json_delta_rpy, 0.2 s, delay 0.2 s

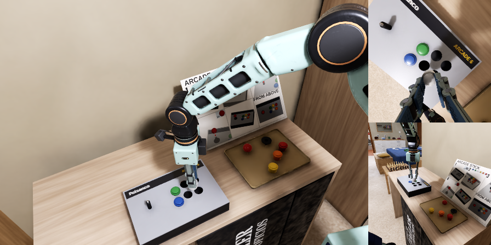R 377 415 132, -1 -1 -100, 95 -30 0, 24. Base. Camera -114 461 817, 74 -6 -67, -17 -98 -10

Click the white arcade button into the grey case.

{"arm": {"position": {"x": -0.3, "y": 1.9, "z": -5.5}, "rotation": {"roll": 0.1, "pitch": 0.1, "yaw": 0.2}, "grip": 0.10}}
